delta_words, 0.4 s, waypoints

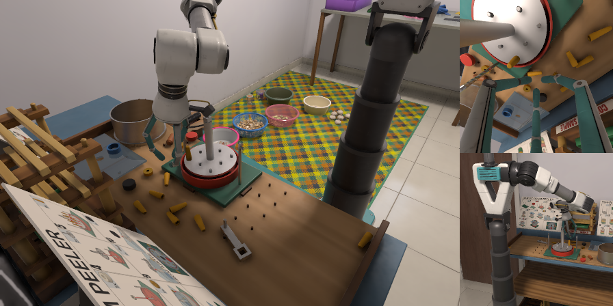R -164 455 584, -19 97 13, -53 1 -85, 22, tips 0 -18 199, 15 9 199, -15 8 199. Base. Camera 567, -1 60 80, 100 2 0

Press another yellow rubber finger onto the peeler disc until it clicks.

R left 50 down 38 near 86 tipaway 4 cw 24 tipleft 29 open 1t500500500i500500500m500500500 B500500500
